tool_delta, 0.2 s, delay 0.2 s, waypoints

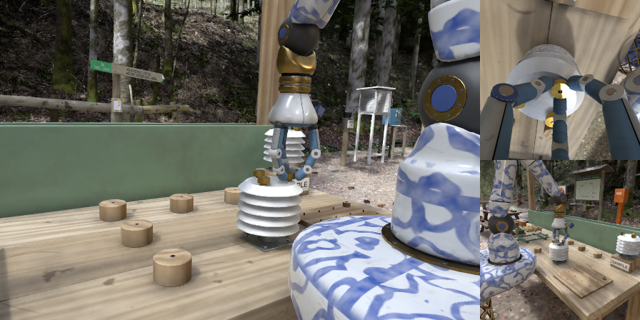R 100 125 658, 0 100 0, 28 0 -96, 21, tips 0 -19 147, 17 9 148, -15 9 147. Camera 266, 1 16 99, 100 -4 0

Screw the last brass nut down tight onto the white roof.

R500500500500500500483t500509497i489494495m508495495
